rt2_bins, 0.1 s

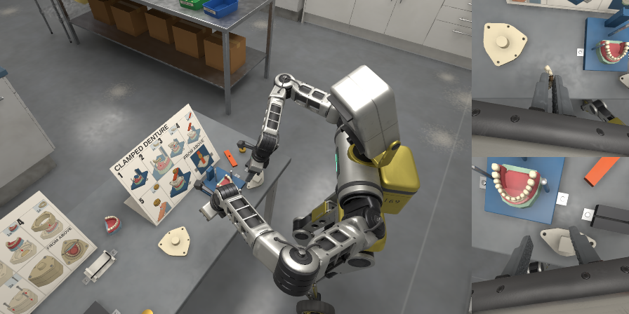R 407 -82 85, 29 0 -96, -1 -100 0, 56. L 508 163 174, 35 -25 -91, -57 -82 0, 8. Base. Camera 326 665 1087, 12 -63 -77, -98 -17 -1

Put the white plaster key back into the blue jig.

0 122 123 123 127 122 108 124 128 128 128 128 128 128 255 128 128 128
